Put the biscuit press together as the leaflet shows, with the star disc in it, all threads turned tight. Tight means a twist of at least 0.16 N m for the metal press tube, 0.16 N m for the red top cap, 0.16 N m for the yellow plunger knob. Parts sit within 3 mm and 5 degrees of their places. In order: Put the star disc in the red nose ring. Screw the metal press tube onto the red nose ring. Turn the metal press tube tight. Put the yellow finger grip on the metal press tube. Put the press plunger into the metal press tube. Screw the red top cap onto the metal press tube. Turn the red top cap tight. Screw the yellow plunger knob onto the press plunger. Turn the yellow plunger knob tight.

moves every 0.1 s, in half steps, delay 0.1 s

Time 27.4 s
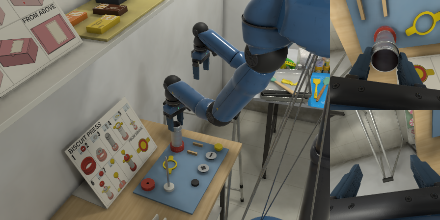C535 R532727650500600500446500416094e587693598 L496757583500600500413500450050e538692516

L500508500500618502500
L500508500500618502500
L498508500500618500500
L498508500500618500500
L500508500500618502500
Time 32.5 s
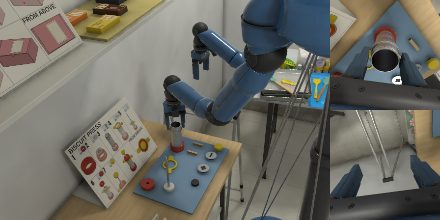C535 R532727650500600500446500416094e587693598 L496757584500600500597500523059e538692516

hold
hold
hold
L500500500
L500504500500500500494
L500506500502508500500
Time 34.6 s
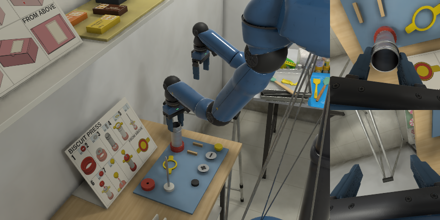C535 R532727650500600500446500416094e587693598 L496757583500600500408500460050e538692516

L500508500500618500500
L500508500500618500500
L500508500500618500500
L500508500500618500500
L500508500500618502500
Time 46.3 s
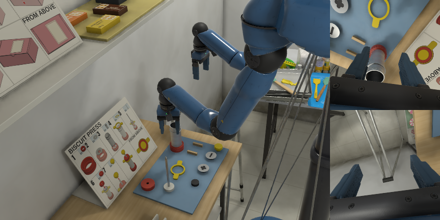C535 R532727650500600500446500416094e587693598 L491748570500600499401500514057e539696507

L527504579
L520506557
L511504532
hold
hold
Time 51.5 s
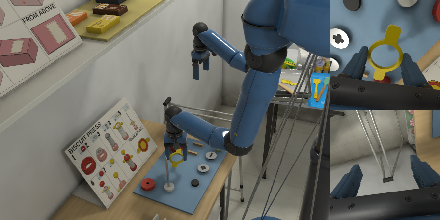C535 R532727650500600500446500416094e587693598 L495767546500600500401500514064e551703488

L500410558
L499430580
L498452596
L500474604
L504492604
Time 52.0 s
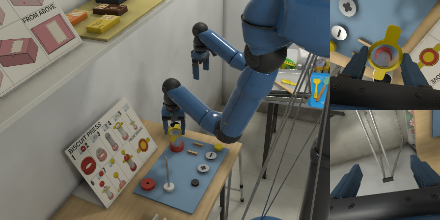C535 R532727650500600500446500416094e587693598 L495748569500600499401500514064e542698505

L504504588
L504508560
L503508534
hold
L500500500
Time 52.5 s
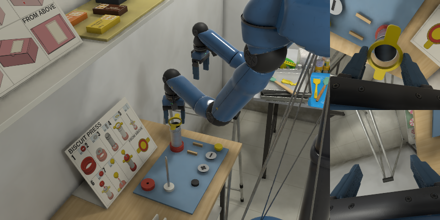C535 R532727650500600500446500416094e587693598 L496749584500600499401500514064e538692516

hold
hold
L498506500
L498514500
L498516498
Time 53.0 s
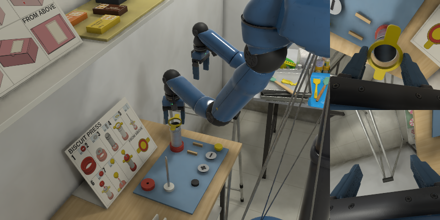C535 R532727650500600500446500416094e587693598 L496751584500600500401500514064e538692516

L498514498
L500512498
L500510500
L502506500
hold
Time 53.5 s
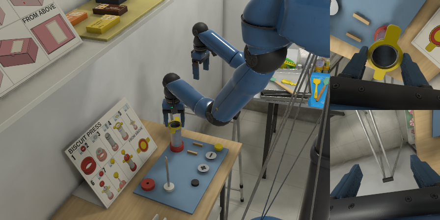C535 R532727650500600500446500416094e587693598 L495754583500600500401500514064e538692516

L500500500
hold
L500502500
L500510500
L500518500
L500520500
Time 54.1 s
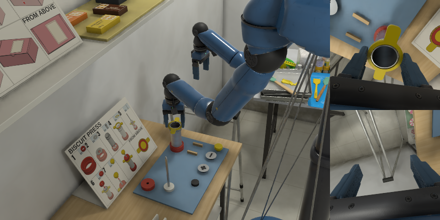C535 R532727650500600500446500416094e587693598 L495756584500600500401500514064e538691516

L500518500
L500510500
hold
hold
L502502498500500500511
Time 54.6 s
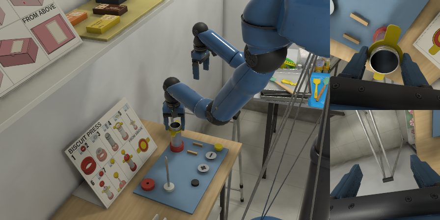C535 R532727650500600500446500416094e587693598 L495759584500600500401500514064e537691516

hold
hold
hold
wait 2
R498502492500510500500 L498488498
R495508480498528498500 L498468492500502500500
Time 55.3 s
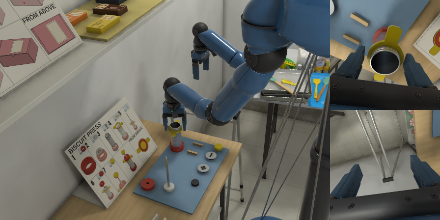C535 R532727650500600500446500416094e587693598 L496760583500600500401500514075e537691516

R492518462498554498500 L495458468496506500500
R488526441496580498500 L491458434492512502500
R483530429494594496482 L486462407492520502461
R481532425492600496500 L482468393490526502500
R481536423490602500500 L481472387488534504500
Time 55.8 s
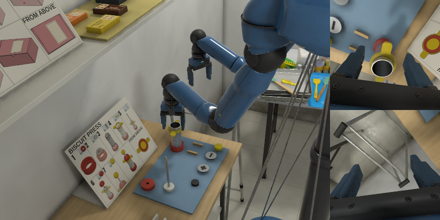C535 R529733638502600496408500460094e588695592 L493749571499600496403500523075e540696508

R479538423486602501500 L481472385488542506500
R479542421480598505500 L481474385488552506500
R477548419473594513500 L479476387488562508500
R475552421467582521500 L476478389488566510500
R473554423463568531500 L478478391488566512500
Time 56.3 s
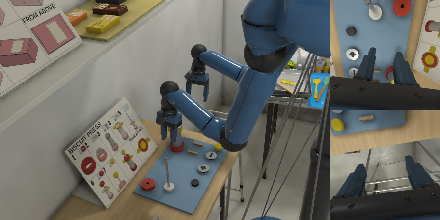C535 R522746614486597480418500558076e599701581 L487741537488599488426499568036e550703487

R473552427462552539500 L482486409490560510500
R477550435462534547500 L486500437494546508500
R478550445462522553500 L491506466496528506500
R478548453464516557500
R474542459468516555500
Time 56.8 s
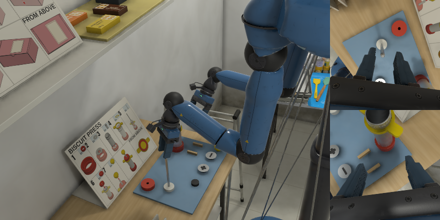C535 R516759596445575462444501583076e612704572 L484740519477597490459500591036e558705479

R467536465474522551500 L498500502
R465532471480526545500
R467524481487528533500
R472514491493524520500
R484506497498514508500
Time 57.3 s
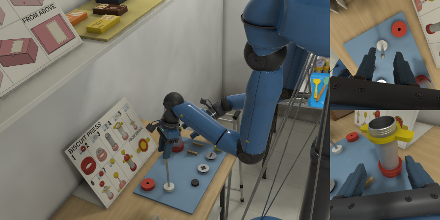C535 R507768587413535464462501593076e614705571 L483740519477597490460500592036e558705479

L500500500
hold
hold
L502516500
L506532498
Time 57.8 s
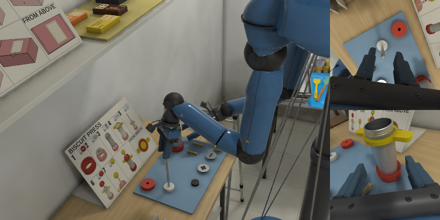C535 R505769587410531470468501595076e614705570 L483740519476597490460500592036e559705478

L504542498
L502546498
L502544500
L500536500
L500524500
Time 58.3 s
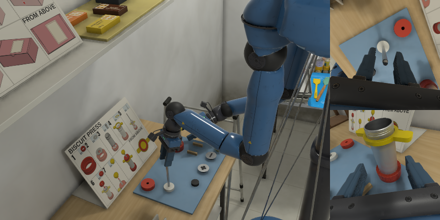C535 R505769586410531470468500595076e614705570 L484751518477597489460500592036e561705477

L500514500500502500464
hold
L500500500
hold
hold
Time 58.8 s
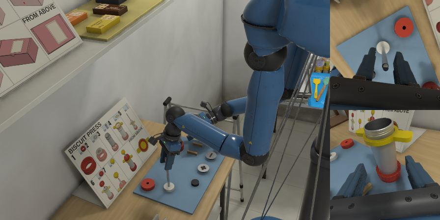C535 R505769586410531469468500595076e614705570 L484755519477597490461500592034e561705477

hold
hold
hold
L500496500
L500478500500502500500
L500454504500508500500
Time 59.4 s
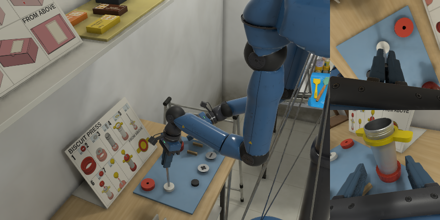C535 R505769586410531469468501595076e614705571 L484754518477597490461500592009e561705477

L501428520500522500500
L502410540500538500500
L503412566500554500500
L503424586500564500500
L508434598500562500500
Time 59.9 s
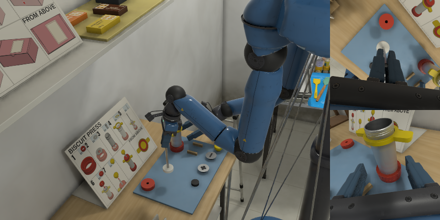C535 R505769586410531470468500595076e614705571 L484733530474597498495501600009e557705481

L514442603502554500500
L516450605502542500500
L520456607502534500500
L524462607500528500500
L526466609500522500500
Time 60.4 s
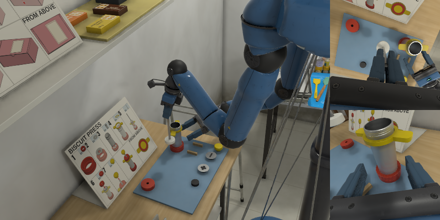C535 R505769586410531470468500595076e614705570 L488719559476597509538500593009e546701496

L526474605502520500500
L524484597502520500500
L517500569502516500500
L508514538502512500500
L504512512
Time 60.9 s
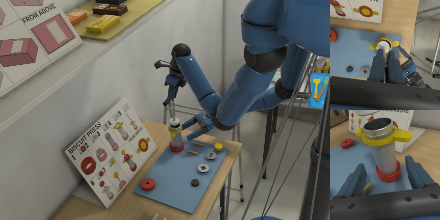C535 R505769587410531470468501595076e614705570 L494716583478597514554500584009e542695512

L502502500500502500500
hold
hold
L500512500
L500524500
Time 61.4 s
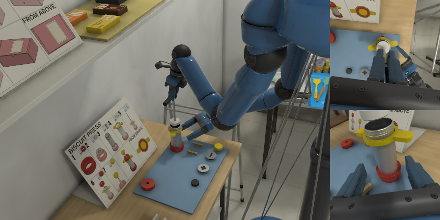C535 R505769586410531469468500595076e614705570 L494717584478597514555500583009e542694513

L500524500
L500522498
L500538498
L500554500
L500564500
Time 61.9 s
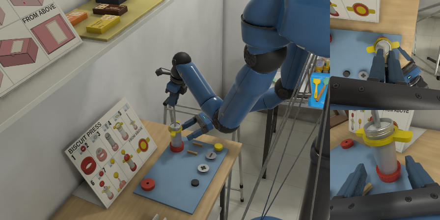C535 R505769586410531470468500595076e614705571 L494727584478597514555500583009e543696510

L502570498
L502572498
L500568500
L500552500
L500536498
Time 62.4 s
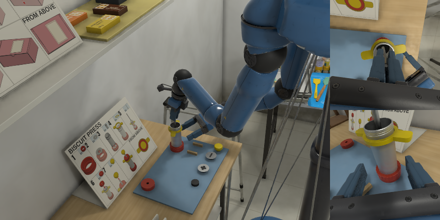C535 R505769587410531470468501595076e614705570 L494746584478597514555500583009e546698507

L502526498
L502518500
L500508500500500500500
L500502500
hold
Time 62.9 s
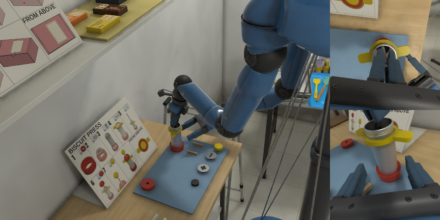C535 R505769586410531469468500595076e614705570 L494751584478597514555500583009e546698506

hold
L500502500500500500521
hold
hold
hold
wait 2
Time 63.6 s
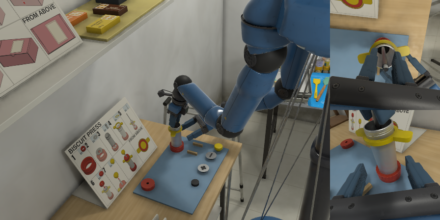C535 R505769587410531469468501595076e614705571 L494752584478597514555500583030e546698506

L500488498500498500500
L500468498500492498500
L498444498498482498540
L496418494498468496540
L491420482498452494540
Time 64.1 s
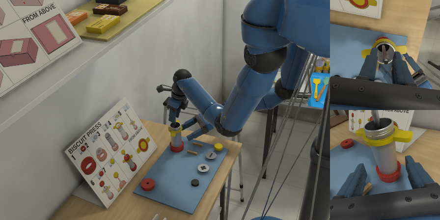C535 R505769586410531469468501595076e614705570 L494739583479597511543499590030e545697508

L483446465496436490540
L474484451497422486540
L464526439499410486527
L459556432501406486500
L459570430505406486500
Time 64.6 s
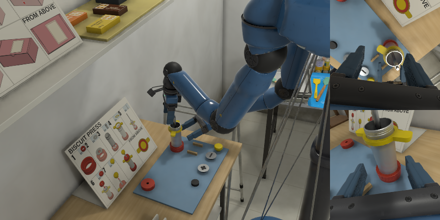C535 R505769587410531469468501595076e614705570 L487737571487599497477500597076e540696509

L461574428506406488500
L461574428506406492500
L459570426508406494500
L459566422508404496500
L457562418504404498500
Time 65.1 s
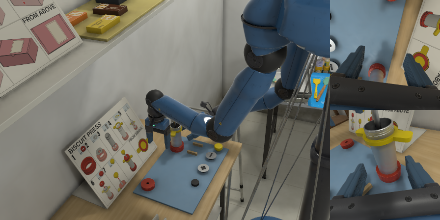C535 R505769587410531469468501595076e614705570 L476758551499600498409500541076e536698500

L455556416502404500500
L457554416500406502500
L459554418500410502500
L467548433500428502500
L480538457500454502500
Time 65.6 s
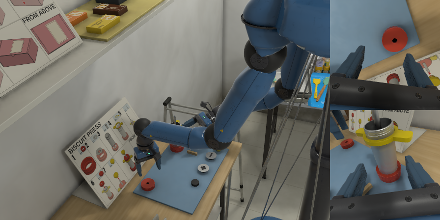C535 R505769586410531469468500595076e614705570 L464775527500600500413500450076e533699491

L491524480500476500500
L496510494500492500500
hold
hold
hold
